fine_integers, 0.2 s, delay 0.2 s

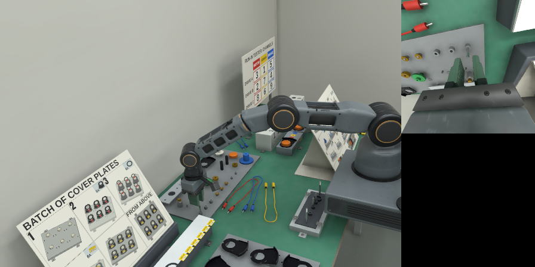R 617 271 75, 0 0 -100, -1 100 0, 21. Base. Camera -39 1154 878, 51 -74 -44, -85 -52 -11
61704,27134,7458,-134,31376,5,2073,0,0,0

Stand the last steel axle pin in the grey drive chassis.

61637,27274,5180,-134,31385,7,2073,13,0,-3
